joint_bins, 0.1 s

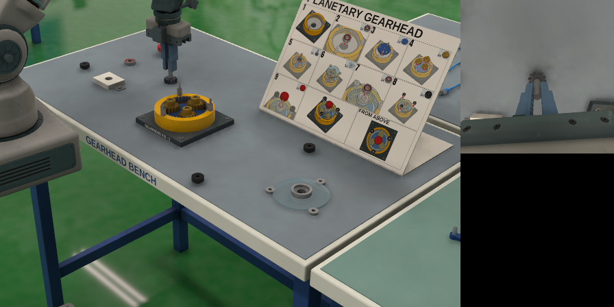R joints -10 44 11 98 -13 38 12, 571 169 48, 1 0 -100, 29 -96 0, 11. Torso joints 573. Base. Camera -394 -1373 843, 52 69 -50, 80 -60 1

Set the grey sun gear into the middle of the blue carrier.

129 126 128 129 128 129 127 1 128 128 128 128
